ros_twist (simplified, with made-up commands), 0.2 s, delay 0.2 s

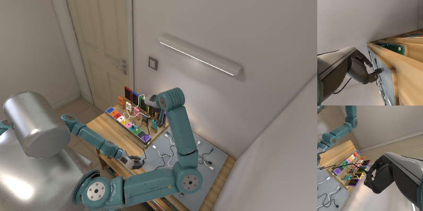R 450 -243 1283, 40 -9 -91, 20 98 0, 0, tips 18 37 106, 19 54 108, 7 45 63. L 378 -209 856, 68 -50 -53, 55 83 -7, 15, tips 16 -26 124, 16 -67 125, 6 -44 74. Base. Camera -29 -446 1843, 65 26 -71, 46 -88 9

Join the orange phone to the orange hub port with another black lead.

right_twist: {linear: {x: 0.000, y: 0.000, z: 0.000}, angular: {x: 0.00, y: 0.00, z: 0.00}}
right_gripper: {position: 0.000}
right_thumb: {thumb_x: 0.000, thumb_y: 0.000, thumb_z: 0.000}
right_index: {index_x: 0.000, index_y: 0.000, index_z: 0.000}
right_middle: {middle_x: 0.000, middle_y: 0.000, middle_z: 0.000}
left_twist: {linear: {x: 0.028, y: -0.020, z: -0.016}, angular: {x: -0.06, y: -0.01, z: 0.10}}
left_gripper: {position: 0.017}
left_thumb: {thumb_x: 0.000, thumb_y: 0.000, thumb_z: 0.000}
left_index: {index_x: 0.000, index_y: 0.000, index_z: 0.000}
left_middle: {middle_x: 0.000, middle_y: 0.000, middle_z: 0.000}
cmd_vel: {linear: {x: 0.000, y: 0.000}, angular: {z: 0.00}}
